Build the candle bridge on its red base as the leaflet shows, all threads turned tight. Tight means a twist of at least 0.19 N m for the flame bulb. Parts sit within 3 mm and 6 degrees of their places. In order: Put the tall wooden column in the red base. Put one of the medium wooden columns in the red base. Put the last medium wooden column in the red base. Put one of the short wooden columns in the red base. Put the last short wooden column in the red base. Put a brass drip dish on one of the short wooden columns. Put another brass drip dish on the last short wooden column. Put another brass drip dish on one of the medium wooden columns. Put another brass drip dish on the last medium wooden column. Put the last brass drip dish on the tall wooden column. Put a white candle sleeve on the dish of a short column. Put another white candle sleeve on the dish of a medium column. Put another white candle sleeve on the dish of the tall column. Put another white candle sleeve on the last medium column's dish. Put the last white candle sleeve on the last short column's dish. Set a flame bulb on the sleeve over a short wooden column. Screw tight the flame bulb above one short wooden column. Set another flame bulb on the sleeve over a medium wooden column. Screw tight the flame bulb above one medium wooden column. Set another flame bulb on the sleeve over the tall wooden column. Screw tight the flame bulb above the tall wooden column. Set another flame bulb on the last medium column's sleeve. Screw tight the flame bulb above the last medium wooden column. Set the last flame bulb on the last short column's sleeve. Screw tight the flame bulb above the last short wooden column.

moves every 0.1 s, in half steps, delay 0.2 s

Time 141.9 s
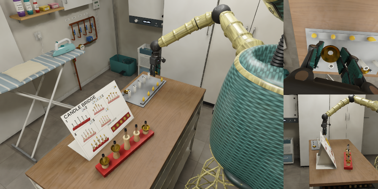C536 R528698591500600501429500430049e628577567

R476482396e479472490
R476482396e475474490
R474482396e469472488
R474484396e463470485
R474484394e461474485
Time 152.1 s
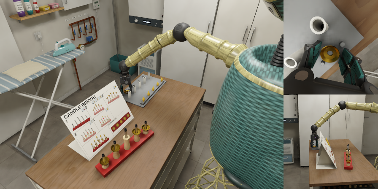C536 R469727572500600500401500512049e565601550

R500500500500500500490
R500500500500500500490
R500490498500500500490
R500472498
R500444500
R500418500e520448506
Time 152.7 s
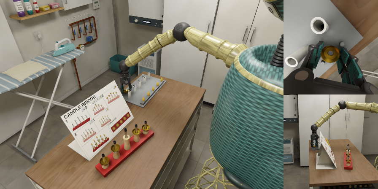C536 R469725572500600500401500512049e566599550

R504408494e527442508
R509414485e530440506
R521426467500496500500e532438506
R532434444500490500500e540434507
R540442427500486498500e538434503
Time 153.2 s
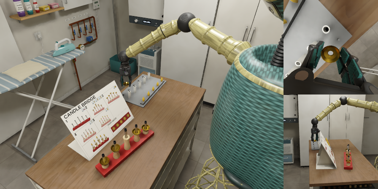C536 R472703569500600500401500511049e573583552

R541448415500484498500e534440501
R539456409498482498500
R536462404498480498500
R532466404498480498500e517456491
R528466402498480498500e513460489
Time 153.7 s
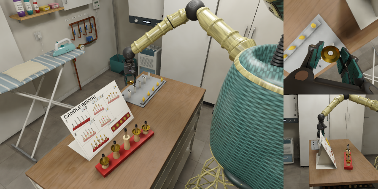C536 R482690546500600501400500496049e582566552

R526468400498480500500e505464486
R522472397500480500500e497466482
R518474395500480498500e490468479
R514476397498480498500e484470477
R512476397498480500500e480472474
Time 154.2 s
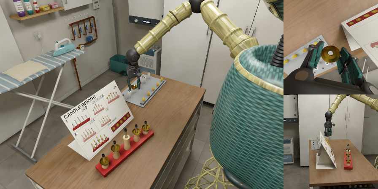C536 R488682520500600501403500477049e583556547

R510478396498480500500e476474472
R506480394498480500500e468478467
R502482394500480500500e463480465
R498484396500480498500e459482463
R496484395498480500500e455484458
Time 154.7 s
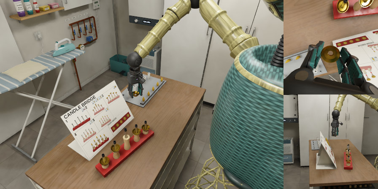C536 R491676491500600501409500459049e575548539

R494486395498482500500e453488456
R490488395498482500500e449492454
R486492395500480500500e446496450
R482494394500480500500e442498445
R478498394498480500500e442502443
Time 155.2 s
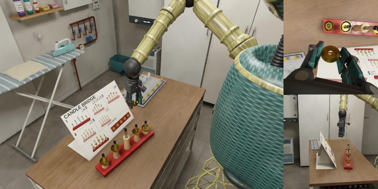C536 R488673463500600501418500443049e561545526

R474500396498480500500e440508441
R470506401498484500500e440514441
R467512409500488500500e440518441
R470518427500492502500e450520450
R479522454
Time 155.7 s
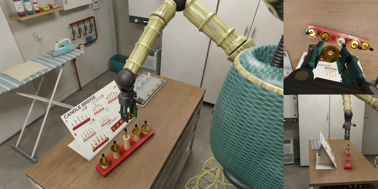C536 R480674436501600500428501431049e544547510

R490518477
R496508494
hold
hold
hold
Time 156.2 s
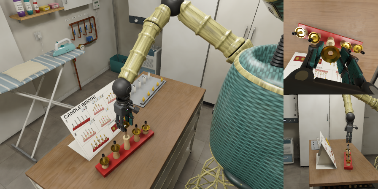C536 R477678430500600500429500430049e539550505

R502514500
R504526498
R502528498
R502522500e490516499
R502526498e490520501
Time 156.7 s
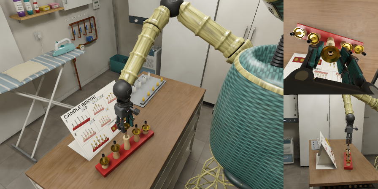C536 R478682430500600500429500430049e538551504

R500536500
R500554500
R500564500e475536490
R500556498e478534494
R500538500
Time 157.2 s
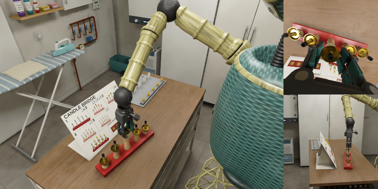C536 R478694430500600500429500430049e533558502

R502520500
hold
hold
hold
R500500500500500500513
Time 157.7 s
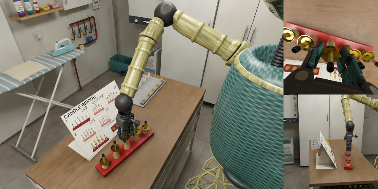C536 R478699430500600500429500430049e531561501

R500500500
hold
hold
R500496500
R500478500
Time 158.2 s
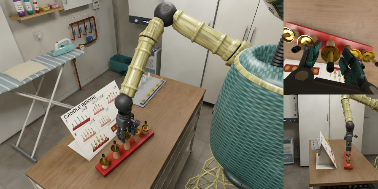C536 R478699430500600500429500430062e531561501

R500456500
R500428500e527464514
R502412502e534458521
R509416513e540456525
R518434529e546462534
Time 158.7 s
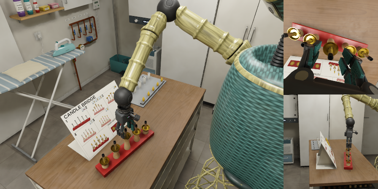C536 R478685430500600500429500430062e537553504

R532454559e556470553
R540468585e567476567
R542484602e571486574
R538496605e569498574
R530502607500500498500e567506571
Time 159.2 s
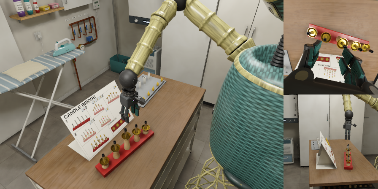C536 R486673447499600500429500430062e553545518

R524508606e563510565
R518512608e560514559
R514514609e558520557
R510518609e554524554
R506520609e548526548
